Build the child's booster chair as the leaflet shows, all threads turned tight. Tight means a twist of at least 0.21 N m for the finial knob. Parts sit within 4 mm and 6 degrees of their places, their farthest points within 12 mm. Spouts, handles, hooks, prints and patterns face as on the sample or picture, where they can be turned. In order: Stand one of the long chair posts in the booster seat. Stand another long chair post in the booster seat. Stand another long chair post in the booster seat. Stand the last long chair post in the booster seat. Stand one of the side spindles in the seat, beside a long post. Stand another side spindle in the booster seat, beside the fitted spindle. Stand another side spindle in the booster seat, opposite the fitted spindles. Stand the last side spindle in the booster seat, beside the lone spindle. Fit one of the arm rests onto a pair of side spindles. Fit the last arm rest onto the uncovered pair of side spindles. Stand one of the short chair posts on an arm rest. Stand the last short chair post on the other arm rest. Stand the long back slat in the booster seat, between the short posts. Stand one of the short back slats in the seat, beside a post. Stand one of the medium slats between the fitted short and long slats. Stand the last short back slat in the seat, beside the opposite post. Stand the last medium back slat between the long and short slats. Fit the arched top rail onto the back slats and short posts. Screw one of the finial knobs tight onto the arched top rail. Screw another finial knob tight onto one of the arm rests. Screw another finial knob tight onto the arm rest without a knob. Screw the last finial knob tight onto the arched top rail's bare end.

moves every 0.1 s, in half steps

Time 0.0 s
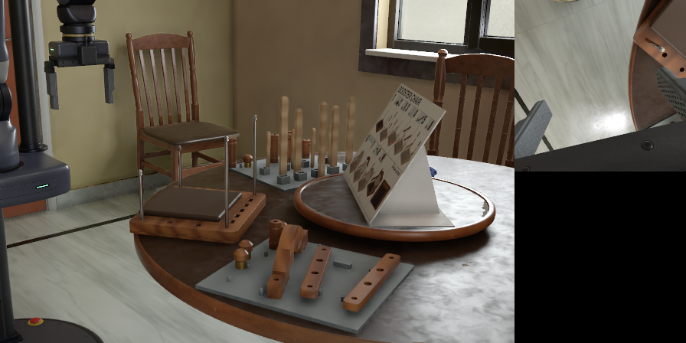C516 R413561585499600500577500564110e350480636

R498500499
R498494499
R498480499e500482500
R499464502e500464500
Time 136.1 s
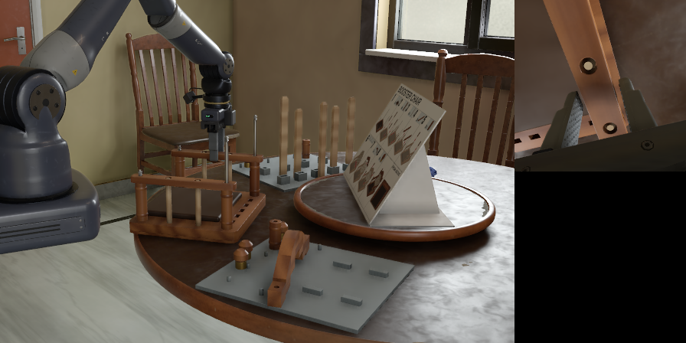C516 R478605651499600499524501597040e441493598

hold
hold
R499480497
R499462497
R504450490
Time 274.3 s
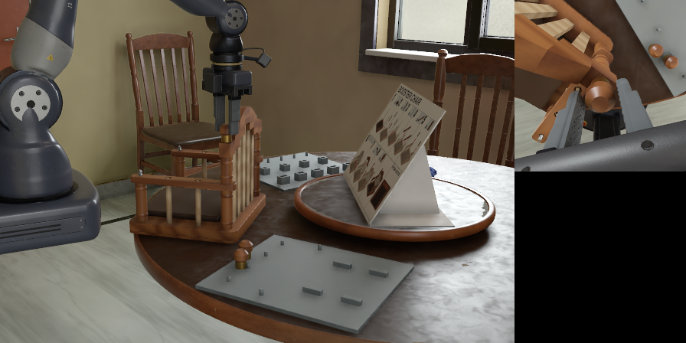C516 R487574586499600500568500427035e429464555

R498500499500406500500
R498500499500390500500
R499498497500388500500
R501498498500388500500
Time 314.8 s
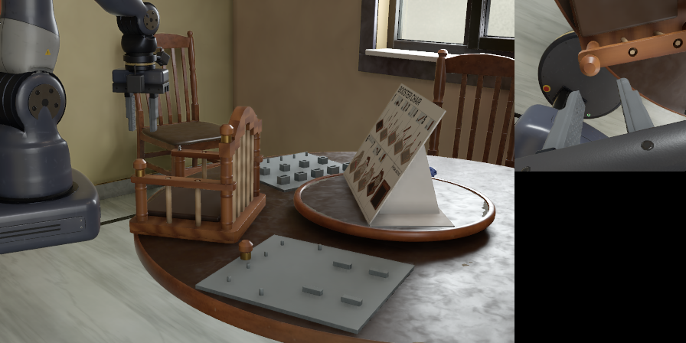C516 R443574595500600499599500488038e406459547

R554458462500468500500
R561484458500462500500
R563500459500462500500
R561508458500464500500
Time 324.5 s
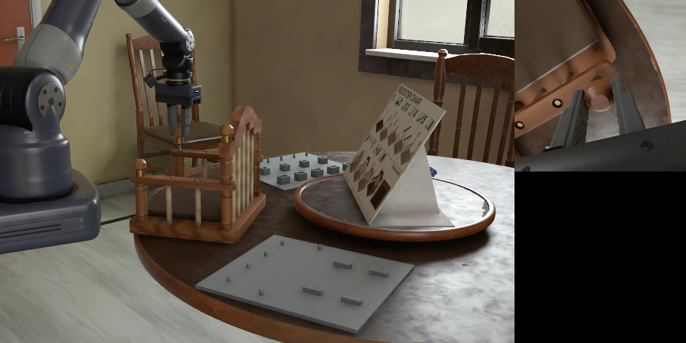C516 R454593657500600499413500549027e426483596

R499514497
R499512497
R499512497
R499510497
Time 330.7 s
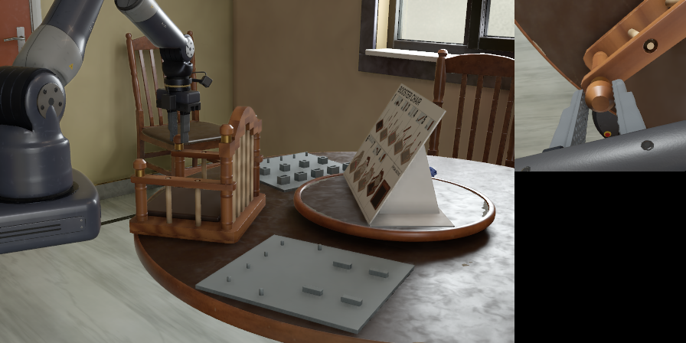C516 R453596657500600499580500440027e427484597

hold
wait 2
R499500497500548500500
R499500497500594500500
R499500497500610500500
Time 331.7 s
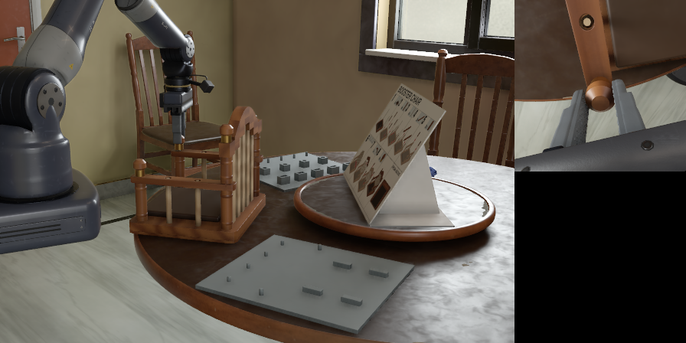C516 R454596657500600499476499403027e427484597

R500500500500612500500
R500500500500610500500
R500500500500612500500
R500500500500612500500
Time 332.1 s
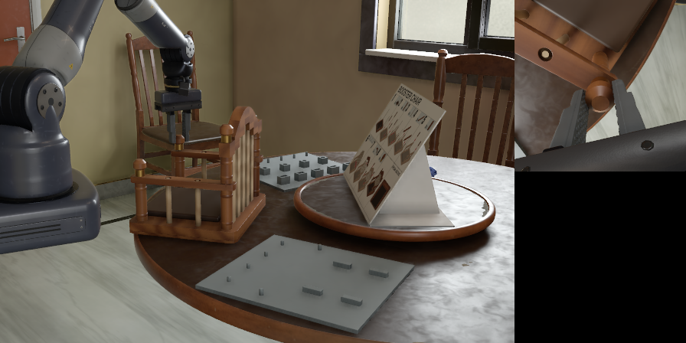C516 R453596657500600499412499453027e427484597

R500500500500612500500
R500500500500610500500
R500500500500612500500
R500500500500612500500
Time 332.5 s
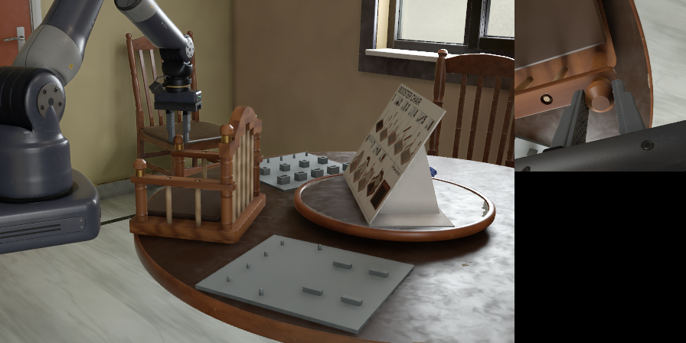C516 R453596657500600499406500534027e427484597

R500500500500612500500
R502500501500610500500
R502500501500610500500
R502500501501612498500
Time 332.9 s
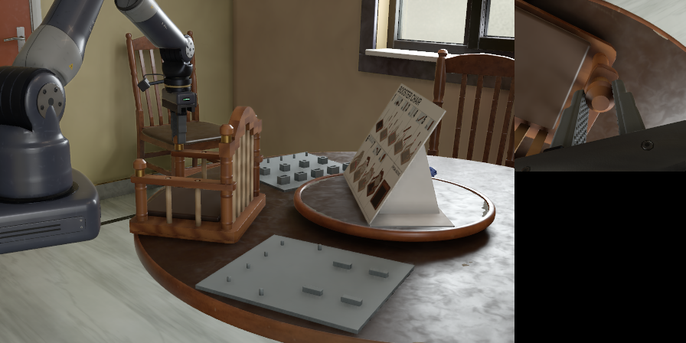C516 R453596657499600499461501592027e427484597

R502500501501612498500
R503500499501610498500
R503500499500612500500
R501500498500610500500
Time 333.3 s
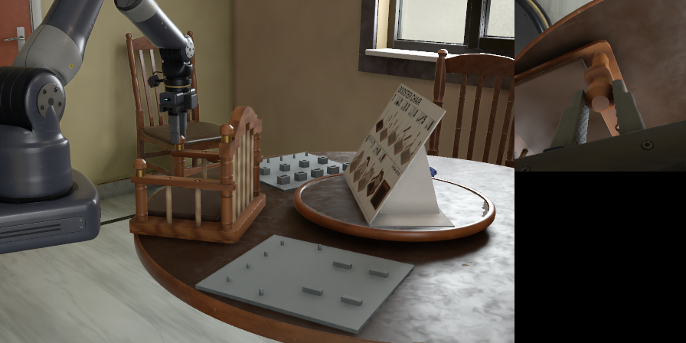C516 R453596657499600499543501590027e427484597

R501500498498612499500
R501500498498610499500
R501500498500610500500
R501500498500610500500
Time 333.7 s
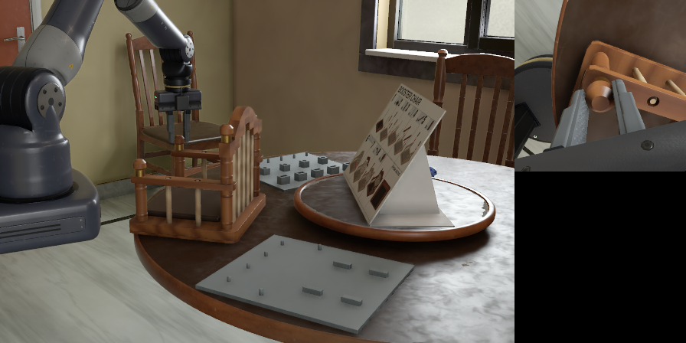C516 R453596657500600499596500529027e427484597

R501500498500604500510
R501500498500566500508
R501498498500524500500
R499498497
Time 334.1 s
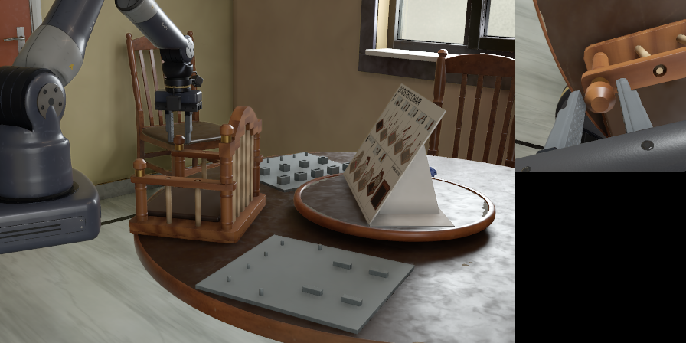C516 R454597657500600499598500479035e427484598

hold
hold
hold
R499498497500454500500
R499498497500408500500
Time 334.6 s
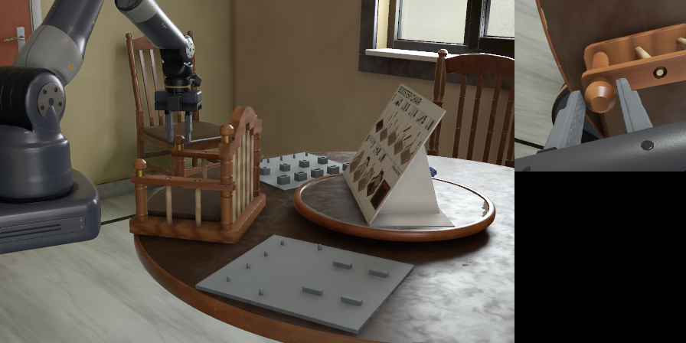C516 R454597657500600499600500493035e427484598

R499498497500390500500
R499498497500390500500
R501498498500388500500
R500498500502388501500
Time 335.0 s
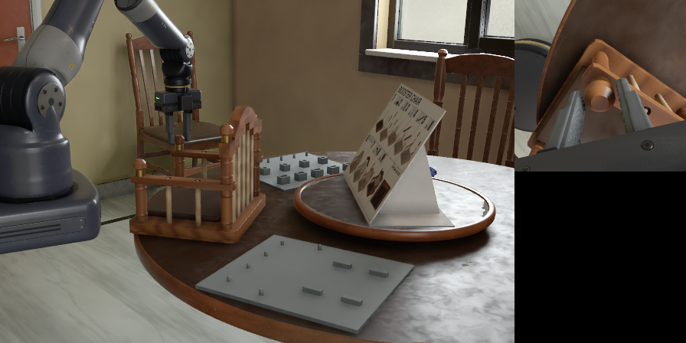C516 R454597657500600499573501568035e427484598

R499498497502388501500
R499498497500390500500
R499498497500390500500
R499500497500390500500
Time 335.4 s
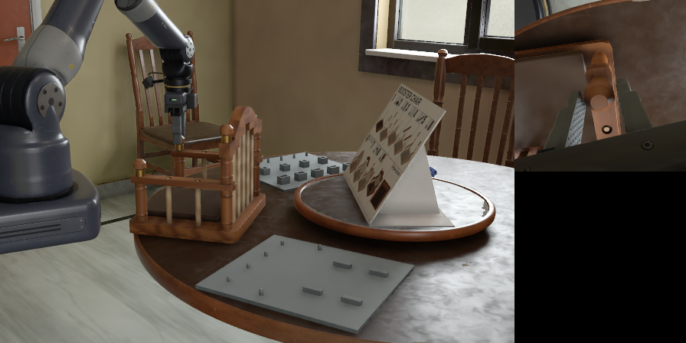C516 R453596657500600499498501600035e427484597

R499500497500388500500
R499498497500388500500
R501498498500388500500
R501498498500388500500
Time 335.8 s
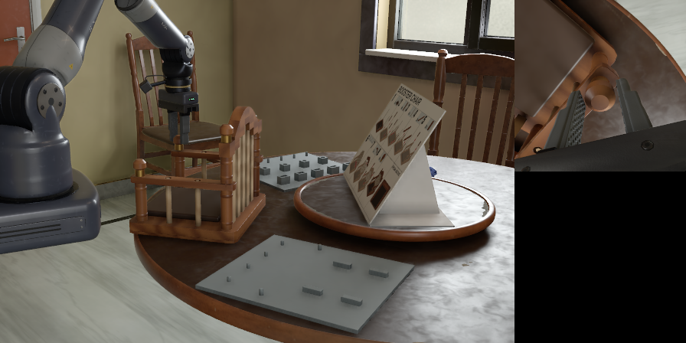C516 R454597657500600499424500565035e427484597

R499498497500390500500
R499498497500390500500
R498498499500390500500
R498500499500390500500
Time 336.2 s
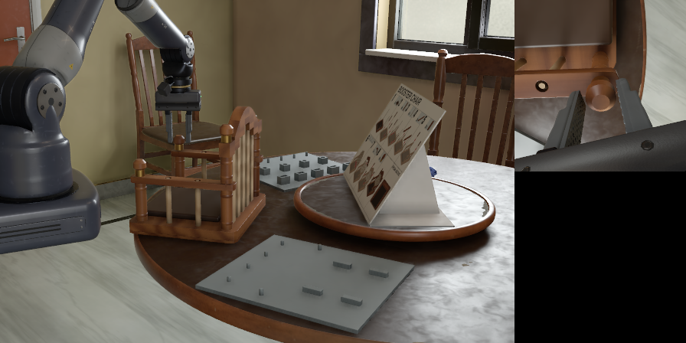C516 R454596657500600499401500488035e427484597

R499500497500388500500
R501498498500390500500
R501498498500390500500
R499498497500388500500
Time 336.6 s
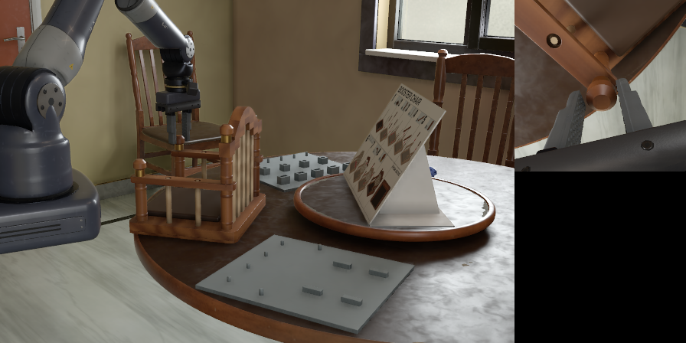C516 R454597657500600499442499419035e427485598

R499498497500388500500
R499498497502390501500
R499498497502390501500
R499498497500388500500
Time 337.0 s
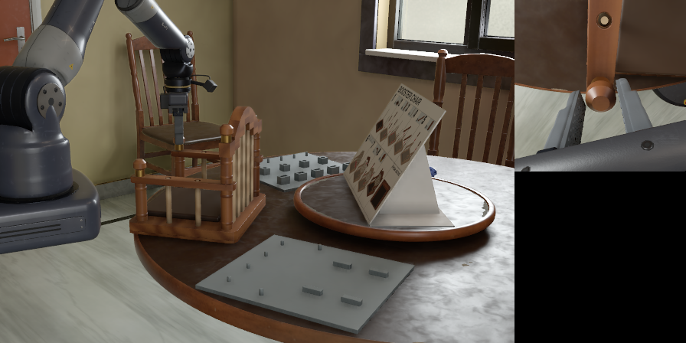C516 R453597657500600499521499402035e427484597

R501498498500388500500
R501498498500396500500
R499498497500436500500
hold
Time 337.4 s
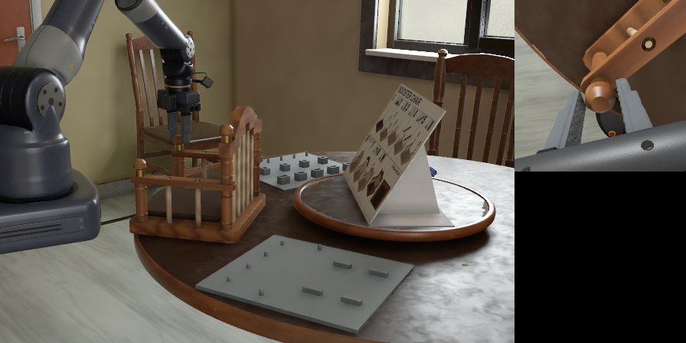C516 R454596657500600499579499439035e427484598

hold
R499500497502500501465
hold
R501498498
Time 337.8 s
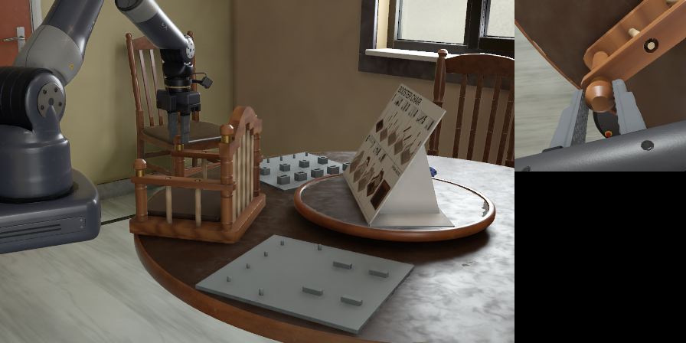C516 R453597657499600499580500440027e427484597

hold
hold
hold
R501498498501546498500
R501498498501592498500
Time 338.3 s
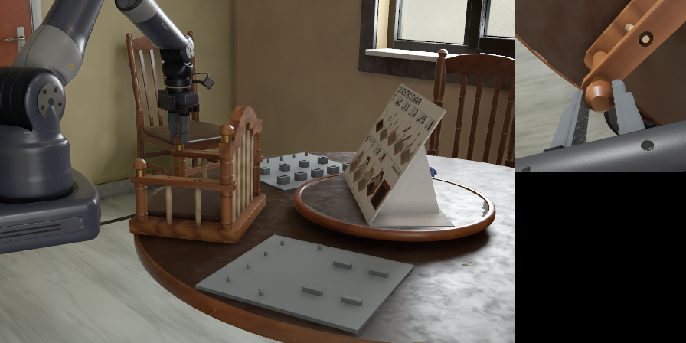C516 R453597657499600499564500423027e427484597

R501498498498610499500
R501498498498610499500
R501498498498610499500
R501498498498610499500
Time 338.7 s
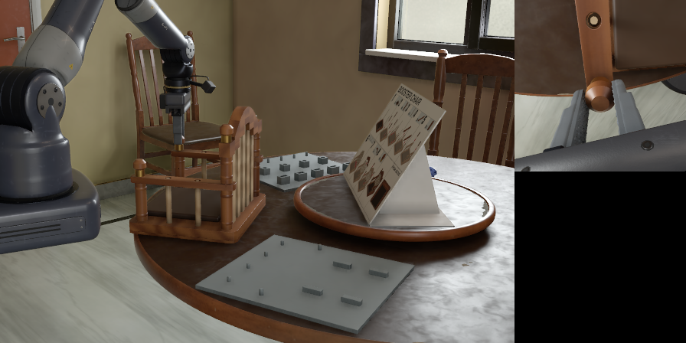C516 R453597657499600500486500401027e427484597

R500498500498612499500
R500498500498610499500
R500498500500610500500
R500498500500612500500
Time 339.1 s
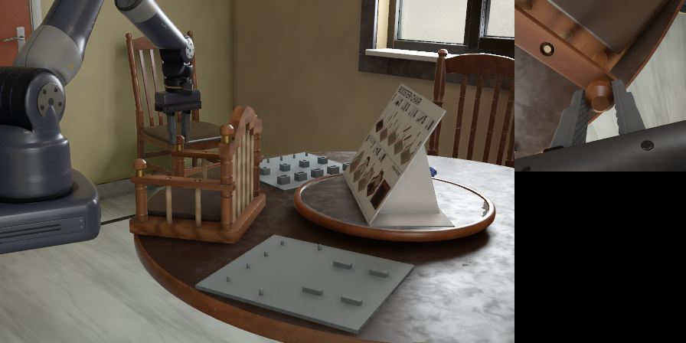C516 R453597657500600499417500444027e427484597

R500498500500610500500
R500498500500610500500
R500498500500612500500
R500498500500610500500
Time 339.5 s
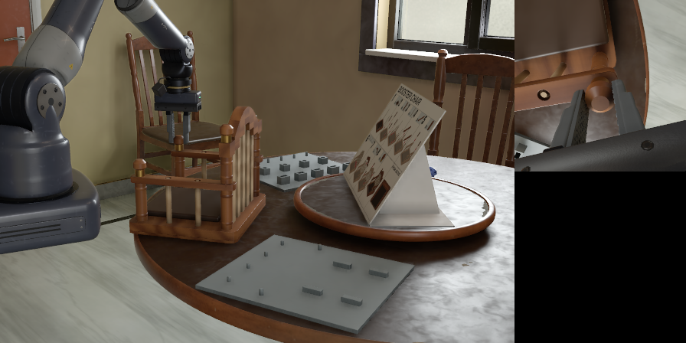C516 R453597657500600499403500524027e427484597

R500498500500610500500
R500498500500610500500
R500498500500610500500
R501498498500612500500
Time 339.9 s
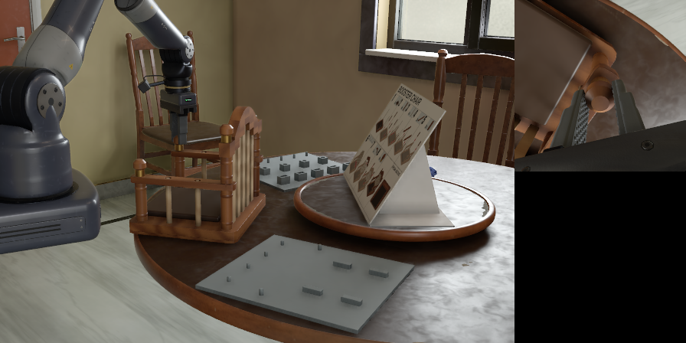C516 R453597657500600499453501588027e427484598

R501498498500612500500
R501498498500610500500
R501498498500610500500
R501498498500612500500
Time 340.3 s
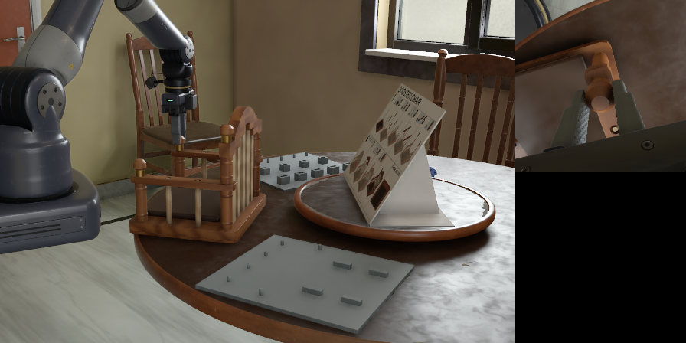C516 R453597657500600499533501594027e427484598

R501498498500612500500
R501498498500610500500
R501498498500610500500
R501498498500610500500
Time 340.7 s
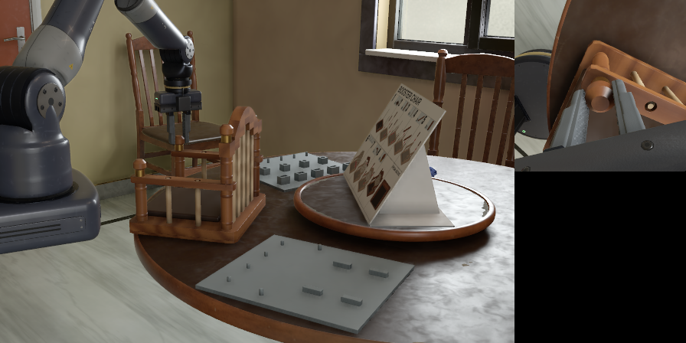C516 R453597657500600499592500539027e427484598

R501498498500612500500
R501498498500604500510
R501498498500566500508
hold
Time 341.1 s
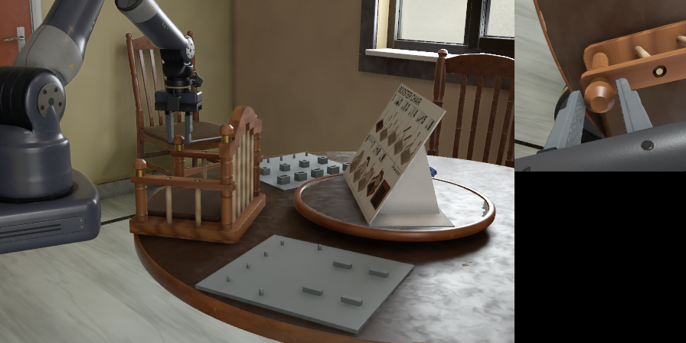C516 R454597657500600499598500479035e427484598

hold
hold
hold
R498498499500454500500
R499498497500408500500
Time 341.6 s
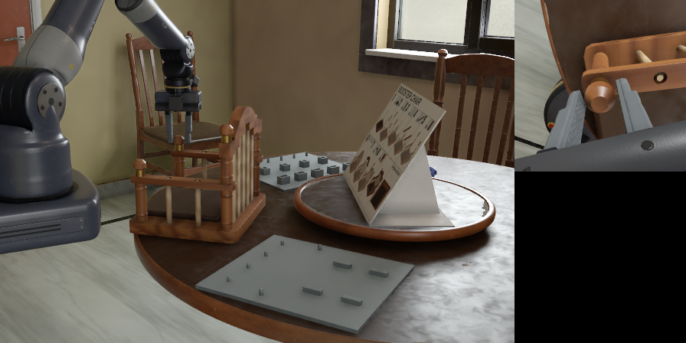C516 R454597657500600499600500503035e427485598

R499498497500390500500
R499498497500390500500
R498498499500388500500
R499498497500388500500
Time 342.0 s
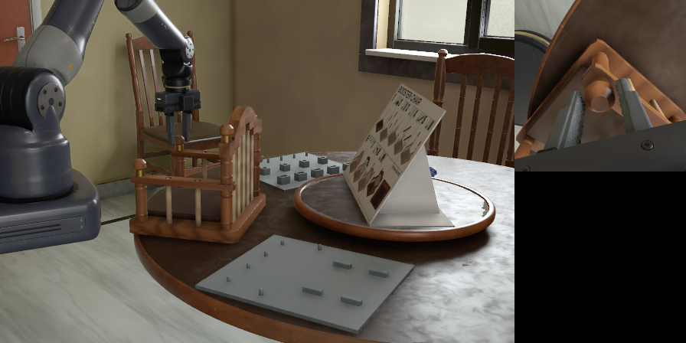C516 R453597657500600499565501576035e427485598

R501498498502390501500
R501498498502390501500
R499500497500390500500
R499500497500388500500
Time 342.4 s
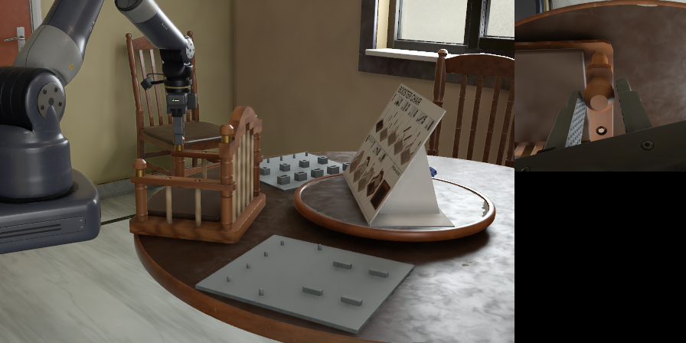C516 R454597657500600499488501599035e427484598

R499498497500390500500
R499498497500390500500
R499498497500388500500
R499498497500388500500
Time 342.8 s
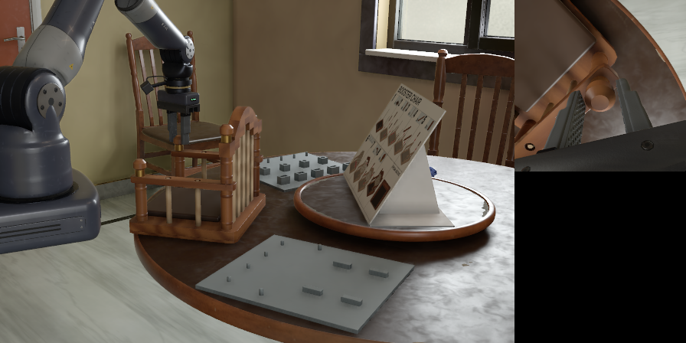C516 R453597657500600499418500558035e427484598

R501498498500388500500
R499498497500388500500
R499498497500388500500
R498498499500390500500
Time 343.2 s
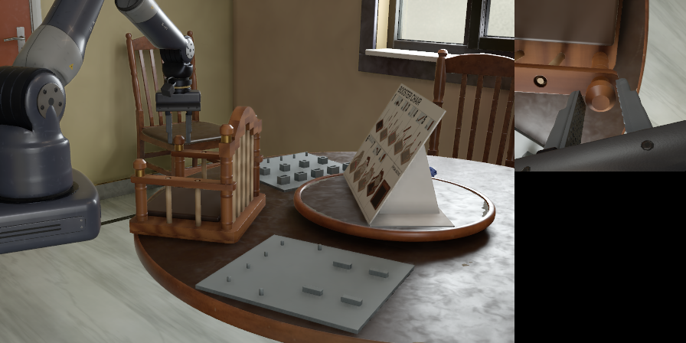C516 R453597657500600499403500478035e427484598

R500498500500390500500
R501500498500390500500
R499500497500388500500
R499498497500388500500
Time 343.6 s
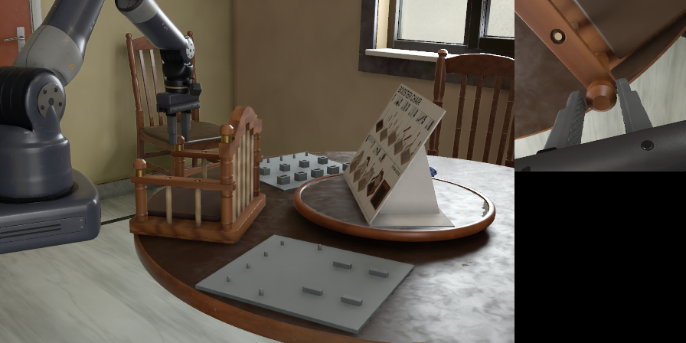C516 R453597657500600499451499413035e427485598

R499498497500388500500
R499498497502388501500
R499498497502390501500
R501498498500388500500
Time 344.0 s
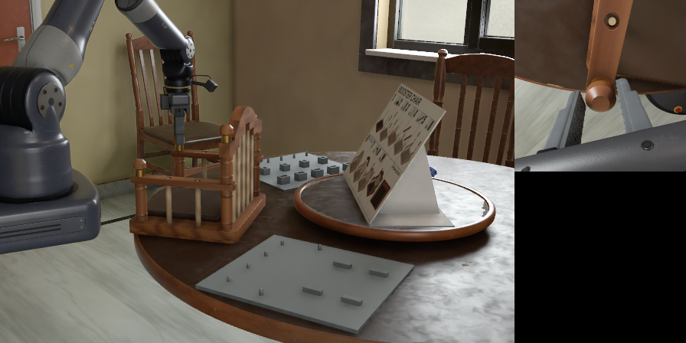C516 R454597657500600499532499405035e427484598

R501498498500388500500
R499498497500396500500
R499498497500436500500
hold
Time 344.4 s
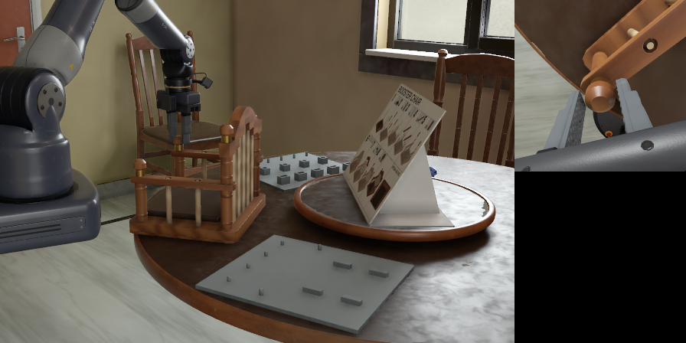C516 R454597657500600499580499440035e427485598

hold
R499500497502500501465
hold
hold
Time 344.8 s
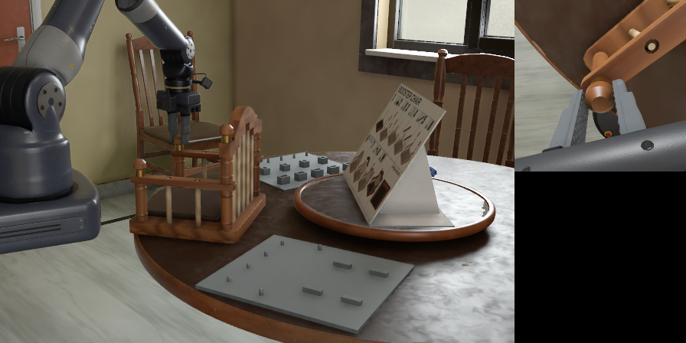C516 R453597657499600499580500440027e427485598

hold
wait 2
R499498497501546498500
R499498497501590498500
R499498497500606500500
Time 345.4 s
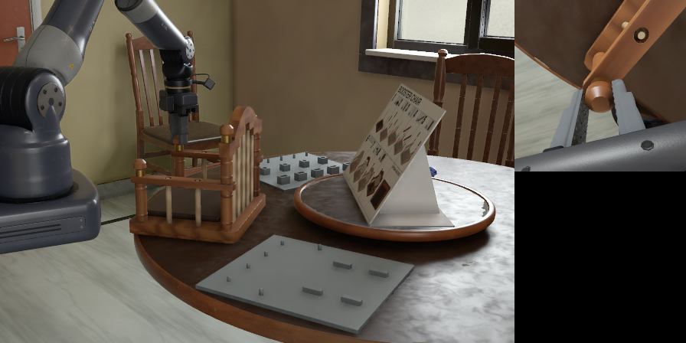C516 R454597657500600500556500417027e427484598

R499498497500608500500
R498498499500608500500
R498498499500606500500
R500498500500608500500
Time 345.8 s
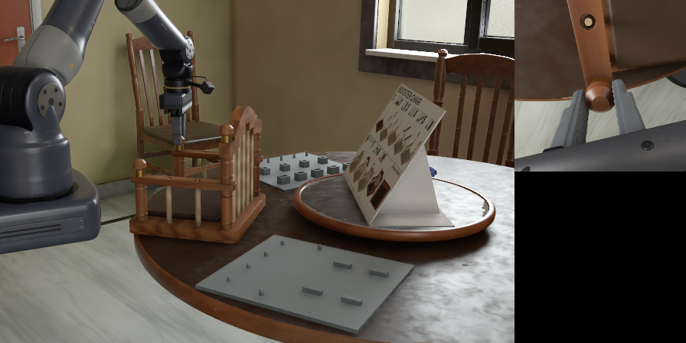C516 R454597657500600500479500402027e427484598

R500498500500608500500
R500498500500610500500
R500498500500608500500
R500498500500606500500
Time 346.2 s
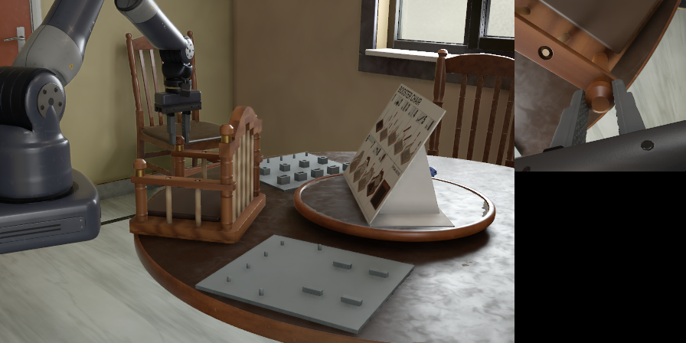C516 R453597657500600499414500448027e427485598

R500498500500608500500
R500498500500608500500
R500498500500608500500
R500498500500608500500
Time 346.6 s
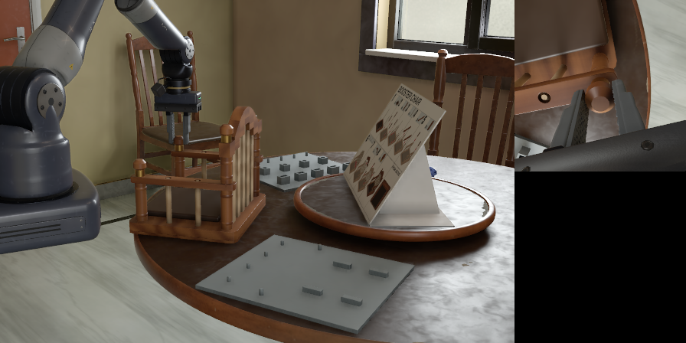C516 R453597657500600499404500527027e427485598

R500498500501608498500
R500498500501608498500
R502498501501608498500
R502498501501608498500
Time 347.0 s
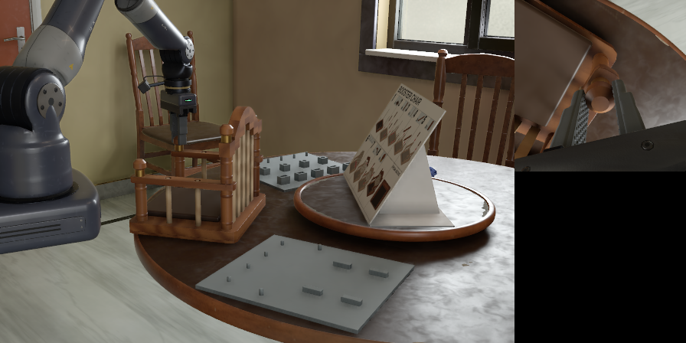C516 R453597657500600499453501589027e427485598

R503498499501606498500
R503498499500608500500
R503498499500610500500
R501498498501608498500
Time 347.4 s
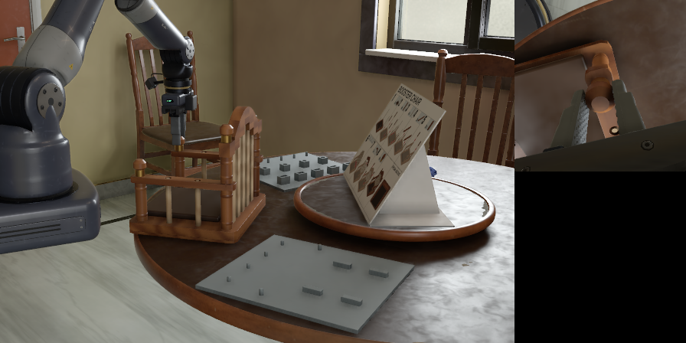C516 R453597657499600499532501595027e427485598

R501498498500608500500
R501498498500608500500
R501498498500608500500
R501498498500610500500
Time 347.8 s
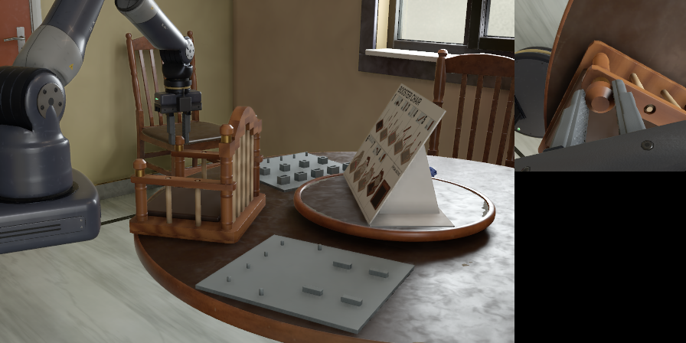C516 R453597657500600499590501543027e427485598

R501498498500604500500
R501498498500566500500
R501498498500526500500
hold
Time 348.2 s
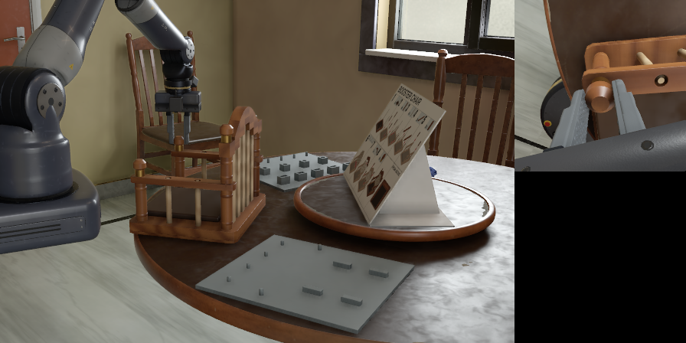C516 R453597657499600499600501496027e427485598

hold
R501498498501502498510
R501498498501502498509
hold
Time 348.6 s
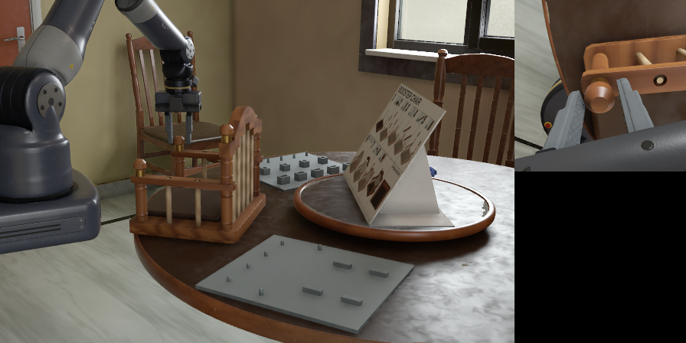C516 R454597657500600500600500495037e427485598

hold
hold
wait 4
R499486497
R499472497
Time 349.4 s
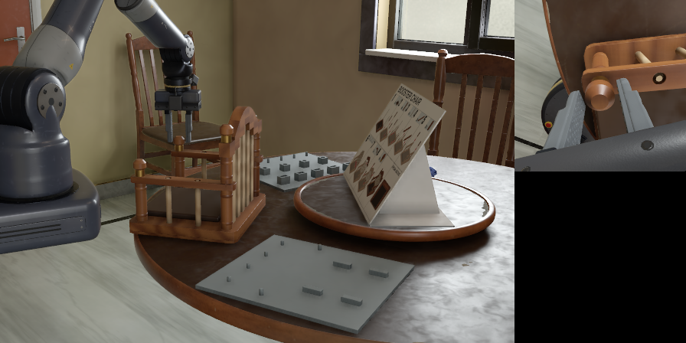C516 R454595657500600499600500495036e427484597

R499458497
R499452497
R499460497
R499472497
